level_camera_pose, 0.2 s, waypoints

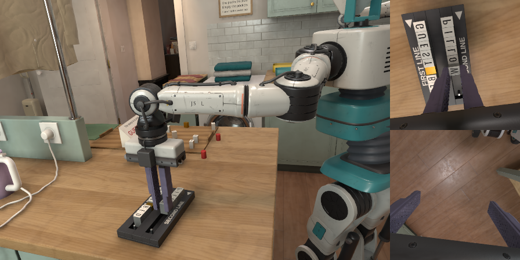R 699 259 1364, 0 100 0, -89 0 -46, 128. L -109 383 557, 1 100 0, 92 -1 -39, 19. Base. Camera 433, -3 34 94, 100 8 0
R675565591500600500411500454128 L473596389501600500592499461019 B500500500

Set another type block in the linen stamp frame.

L473598390500600500592500461000
